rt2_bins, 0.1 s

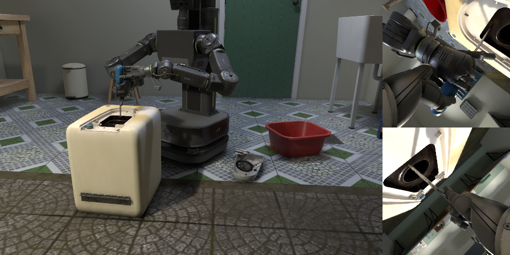R 634 49 499, 95 -32 -6, 31 94 -17, 0, tips 54 81 66, 19 39 47, 4 31 62, -9 29 61, -24 43 68. L 593 76 569, 95 -32 1, 31 93 20, 26, tips 13 -21 104, 21 -61 106, 3 -57 104, -12 -53 102, -23 -52 92. Base. Camera 1471 1120 779, -76 -57 -31, -60 80 0

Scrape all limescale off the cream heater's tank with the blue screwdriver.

0 126 133 128 128 128 128 255 128 128 128 128 128 128 128 128 128 128 128 128 128 128 128 126 133 128 128 128 128 223 128 128 128 128 128 128 128 128 128 128 128 128 128 128 128 128 128 128
